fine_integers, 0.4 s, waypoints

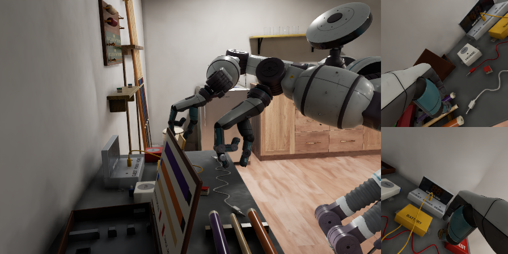R 798 129 138, 24 6 -97, 96 14 24, 14, tips 21 34 153, 23 82 155, 8 54 93. L 607 556 155, -3 29 -96, -98 -20 -3, 13, tips 21 -34 153, 23 -82 155, 9 -54 93. Base. Camera 652 1478 441, 7 -98 -20, -100 -7 -4
79810,12910,13789,19513,22558,2990,1372,2120,3389,15323,2295,8211,15462,842,5391,9256,60737,55633,15489,-22604,18386,3140,1318,2147,-3428,15342,2319,-8157,15506,859,-5416,9319,0,0,0

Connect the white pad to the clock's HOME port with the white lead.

70868,8992,11899,16042,21342,-1736,1400,2144,3360,15294,2311,8249,15498,833,5401,9277,60785,54440,9069,-22054,17155,4418,1321,2170,-3436,15376,2310,-8195,15512,934,-5436,9277,2,12,1
